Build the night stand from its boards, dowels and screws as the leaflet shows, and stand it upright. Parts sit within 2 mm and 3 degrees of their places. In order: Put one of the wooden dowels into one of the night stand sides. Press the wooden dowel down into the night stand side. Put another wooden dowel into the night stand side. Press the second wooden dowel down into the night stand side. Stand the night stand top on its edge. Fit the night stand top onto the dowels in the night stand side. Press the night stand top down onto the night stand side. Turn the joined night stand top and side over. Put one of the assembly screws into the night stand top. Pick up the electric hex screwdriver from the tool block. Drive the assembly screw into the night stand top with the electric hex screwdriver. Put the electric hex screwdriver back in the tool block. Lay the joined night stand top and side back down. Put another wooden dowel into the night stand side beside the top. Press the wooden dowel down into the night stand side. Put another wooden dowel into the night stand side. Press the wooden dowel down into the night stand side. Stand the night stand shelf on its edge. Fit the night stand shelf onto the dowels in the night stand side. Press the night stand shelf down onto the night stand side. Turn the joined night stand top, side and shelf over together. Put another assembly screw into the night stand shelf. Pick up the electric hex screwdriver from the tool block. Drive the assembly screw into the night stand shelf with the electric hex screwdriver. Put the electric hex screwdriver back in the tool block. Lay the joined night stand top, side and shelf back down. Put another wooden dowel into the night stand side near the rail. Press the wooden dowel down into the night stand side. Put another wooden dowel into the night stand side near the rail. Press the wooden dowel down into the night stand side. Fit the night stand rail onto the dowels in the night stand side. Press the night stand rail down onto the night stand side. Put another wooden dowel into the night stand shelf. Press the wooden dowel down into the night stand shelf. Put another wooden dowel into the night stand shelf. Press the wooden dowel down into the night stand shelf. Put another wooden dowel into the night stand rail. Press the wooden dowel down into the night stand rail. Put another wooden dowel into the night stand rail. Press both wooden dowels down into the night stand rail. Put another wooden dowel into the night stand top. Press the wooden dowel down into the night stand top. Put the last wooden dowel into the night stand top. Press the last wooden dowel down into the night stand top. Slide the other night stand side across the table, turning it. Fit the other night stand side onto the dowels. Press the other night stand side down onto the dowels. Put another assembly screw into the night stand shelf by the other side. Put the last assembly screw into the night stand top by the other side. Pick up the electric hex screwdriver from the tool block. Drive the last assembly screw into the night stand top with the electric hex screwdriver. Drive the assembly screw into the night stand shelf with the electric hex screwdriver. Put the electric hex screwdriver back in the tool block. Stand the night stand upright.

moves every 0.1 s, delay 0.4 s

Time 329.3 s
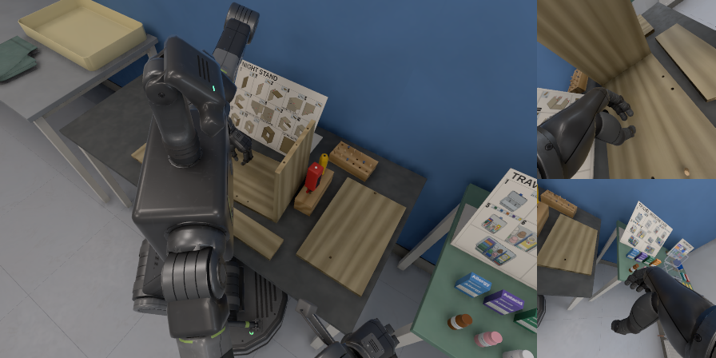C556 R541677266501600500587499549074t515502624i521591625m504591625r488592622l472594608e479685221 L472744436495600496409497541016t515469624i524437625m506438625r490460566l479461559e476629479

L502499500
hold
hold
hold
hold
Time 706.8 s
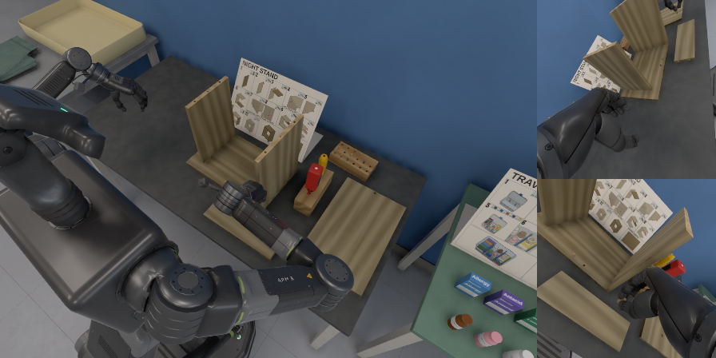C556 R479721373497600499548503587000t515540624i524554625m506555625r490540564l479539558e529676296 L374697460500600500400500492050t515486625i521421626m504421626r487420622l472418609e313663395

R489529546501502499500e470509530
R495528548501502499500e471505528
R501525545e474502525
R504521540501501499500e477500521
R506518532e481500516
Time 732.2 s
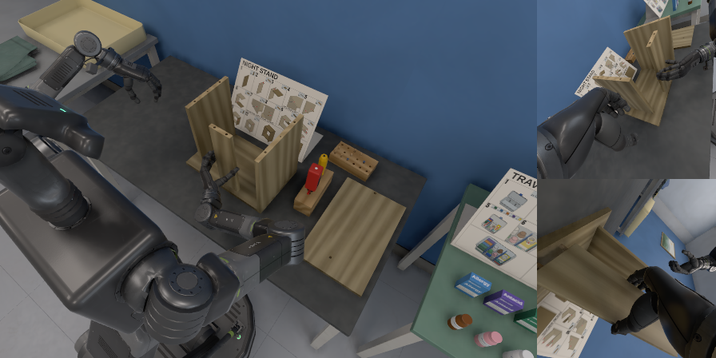C556 R458722414559499580420501559084t513497625i520596626m503596626r486597622l472594607e508684323 L396677450503599488402501482044t515483624i521423626m504424625r487422622l472421609e319660404

L555487474501485505500
L555490474502483505500
L554494473504482504500
R502504499 L554498473505481503500
L553504472506481502500e558501514
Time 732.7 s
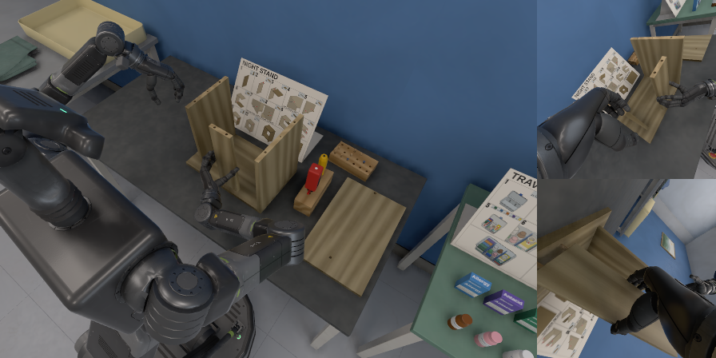C556 R458722414559499580420501559084t513497625i520596626m503596626r486596622l472594607e508684324 L420668437499599483407493465044t515483624i521423626m504424625r487422622l472421609e332658415

L551508471507481501500e553492512
L548513471507482500500e548486509
L544516473507483499500e545485506
L536520477506486499500e538489503
L526522482505490499500
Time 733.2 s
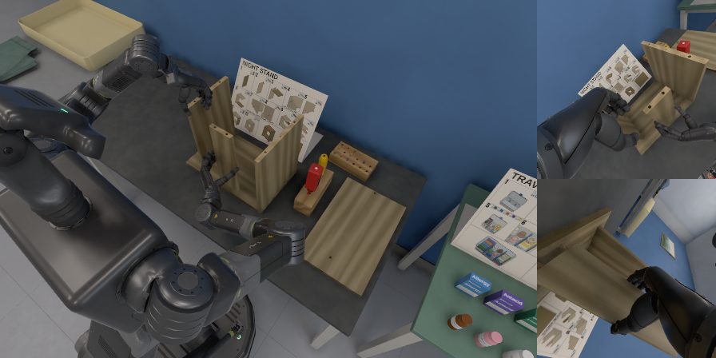C556 R459722414559499580420501559084t513497625i520596626m503596626r486596622l472594607e508684324 L445667424497599489422491438044t515483624i521423626m504424625r487422622l472421609e360661425

L516527488503494499500
L507531494
L502535498
L500536500
L500531500
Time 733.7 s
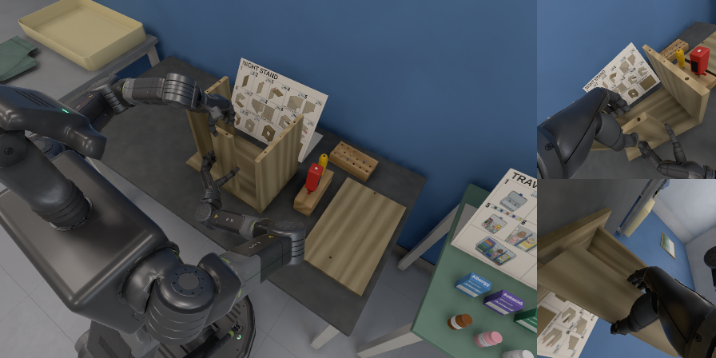C556 R459722414559499581419501559084t513497625i520596626m503596626r486596622l472594607e508684324 L462676414499600499439499421044t515483624i521423626m504424625r487422622l472421609e381656427

L500524500
Rt507550495r500492501 L500514500
hold
L500501499
hold
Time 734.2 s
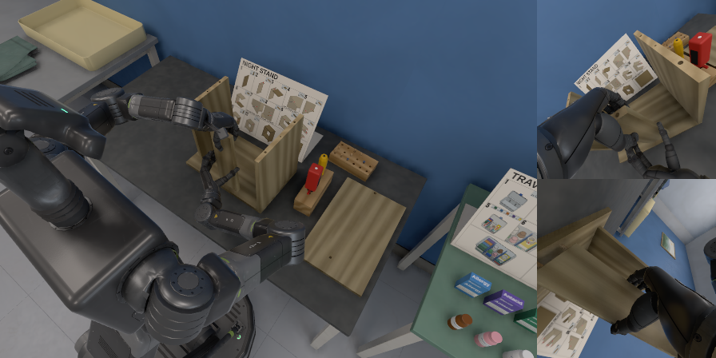C556 R459722414559499580420501559084t513497625i520596626m503596626r486596622l472594607e508684324 L463692413500600500440500420044t515483624i521423626m504424625r487422622l472421609e379664425

hold
hold
hold
L501500501
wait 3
Rt506554493i501469499m501483499 L500507500
Rt506557492i501467499m501482499r501492500 L500513500
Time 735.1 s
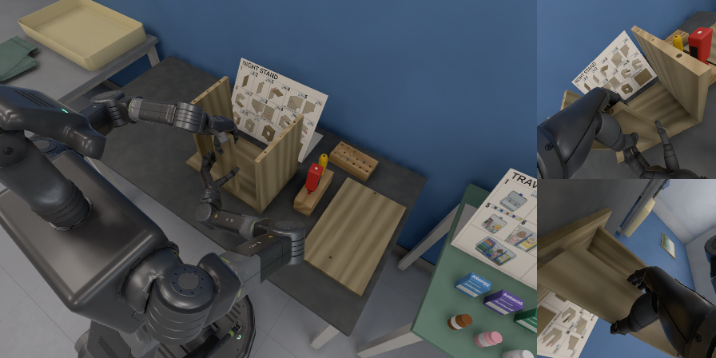C556 R459722414559499580420501559084t514497625i520596626m503596626r486596622l472594607e508684324 L463695413500600500440500420044t515483624i521423626m504424625r487422622l472421609e378666424

R502506499t506557491 L500516500
R502508499i500467499r501491501 L500513499
R502511498 L500511499
R502513498 L500511499
R503515498 L500514499e497503499
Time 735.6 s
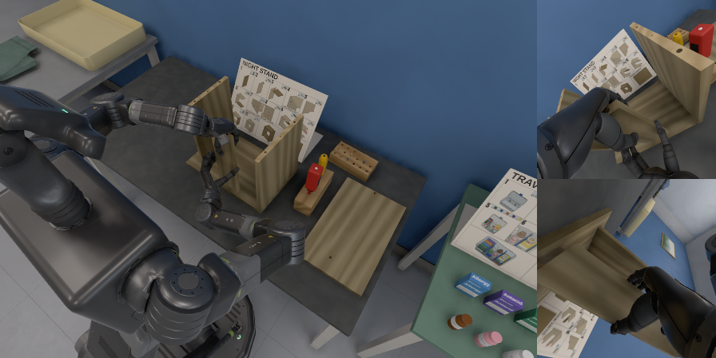C556 R459722414559499581420501559083t514497625i520595626m503596626r486596622l472594607e508684324 L463698413500600500440500420044t515483624i521423626m504424625r487422622l472421609e377667424

R503517498 L499517499
R503519498t507561489i501468499m502483498r502494500 L499521499
R503520498 L498525498
R503520498 L498529497
R503519498 L497531497
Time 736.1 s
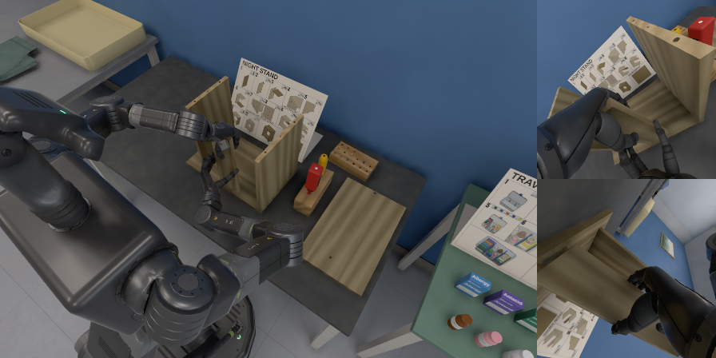C556 R458724414559498581419500559083t511498625i518596626m502596626r486597622l472594607e507685323 L463702413500600501440501420044t515483624i521423626m504424625r487422622l472421609e376669423

Re497507494 L497530497
Rt511560490
hold
hold
hold
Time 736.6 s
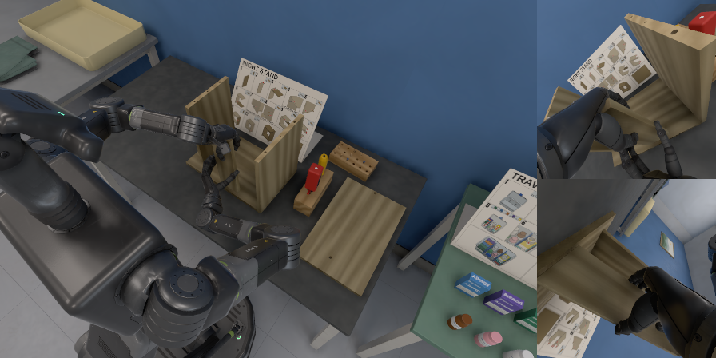C556 R459727413559498580420499559083t506499624i517597625m502598625r486598622l472594607e506687323 L464705413500600503440502420044t515483624i521423626m504424625r487422622l471421609e376670423

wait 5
R502515498 L496530496
R502517498 L495532496
R502519498 L495534496
R501498502500500500500 L501501502500500500500r500501500
hold
hold
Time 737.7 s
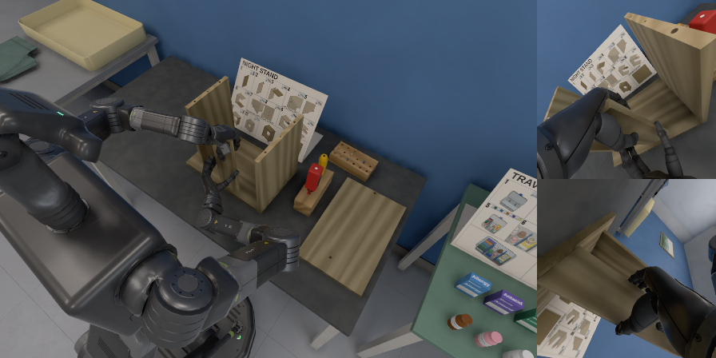C556 R459728413559498580420499559083t504499624i517597625m502598625r486598622l472594607e505688322 L464705414500600503440502420044t515483624i521423626m504424625r487422622l471421609e377670422

Rt510560489
hold
R501500501t504532500i500483501m499491500r500496501 L498503497498500499500
Rt499500500i500499500m500499500r499500500 L496504494496500498500
Rt500499500i500501500m500501500r500501500l500501500 L495498493496500498500
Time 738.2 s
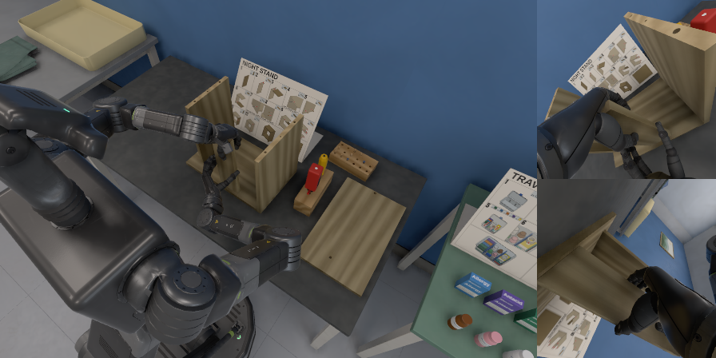C556 R459728414559498581419499559083t506499624i520597625m505598625r488598622l472594607e505688321 L464705414499600504440502420045t515483624i521423626m504424625r487423622l472421609e377670422

Rt500499500i500501500m500502500r500502500l500502499 L496488494
Rt501500500i500502500m500502500r500503500l500503499 L498477496
Rt500499500i500502500m500503500r500503500l500504498 L499469498
Rt504495499i500506499m500507500r500506500l500508496 L500472498
Rt508493499i501505499l500508496
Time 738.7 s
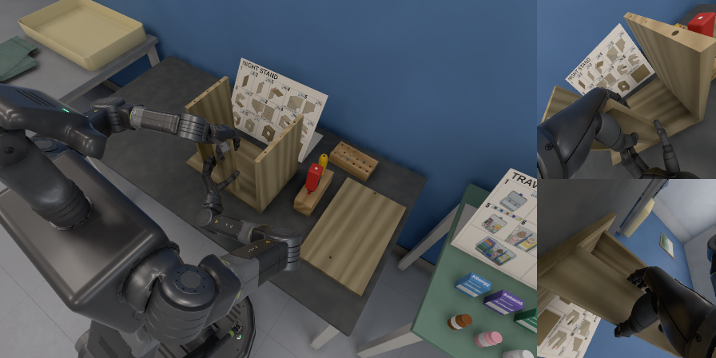C556 R459728414559498581419499559088t505495624i520599625m505599625r488599622l472594607e505688321 L463704413500600500440500420045t515483624i521423626m504424625r487423622l472421609e376670422

Rm499504500l500506497
Rt505497500 L500499499
hold
hold
hold
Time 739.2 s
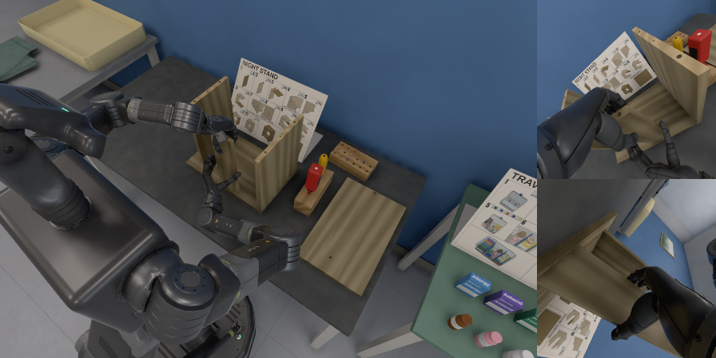C556 R459728414559498580420499559096t511489623i520605624m505606625r488606622l472603603e505688321 L463694412501600499440500420045t515483624i521423626m504424625r487423622l472421609e377667424

R500500498
Rt501500500
hold
hold
L500499498
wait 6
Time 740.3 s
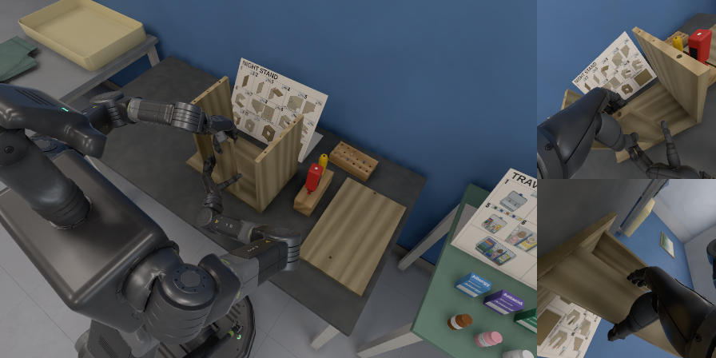C556 R459728414559498580419499559096t515488623i521605624m504607625r488606622l472604602e505688321 L463694412501600499440500420045t515483624i521423626m504424625r487423622l472421609e377667424

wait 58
R494499491 L500494498
R488498483 L500487498e503492503
R482495473499500501500 L501479498e505488504
R480487470499501502500 L501475498e506486505
R485468477497504505500e506498496 L500473499
R493450487496506508500e510491502 L500472500
R501438495495507510500e513484506 L500471503499500500500
R505438496495507510500e511483507 L500473507497500499500
R507436497496507510500e510482509 L500473512496500499500
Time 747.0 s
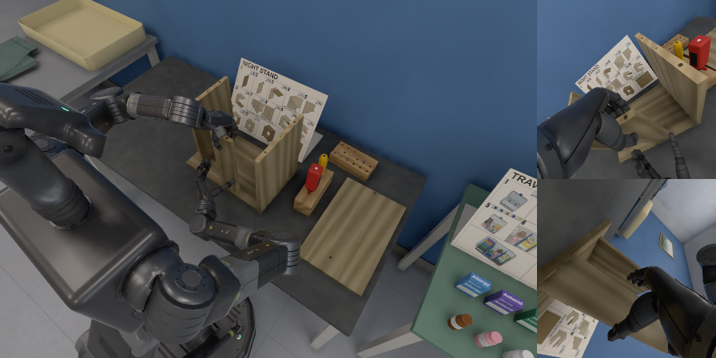C556 R453727406559500580420499559096t515487623i521605624m504607625r488606622l472604602e505690318 L463688412501600499440500420045t515483624i521423626m504424625r487423622l472421609e379663425

R509437497496507510500e508481511 L500475516495501498500
R511438497495507510500e507481513 L499476519495501498500
R514439497495507509500e505480514 L499477520494501498500
R516439496496508509500e504478515 L499477520494501498500
R519438495496508510500e504476514 L500477521494501497500
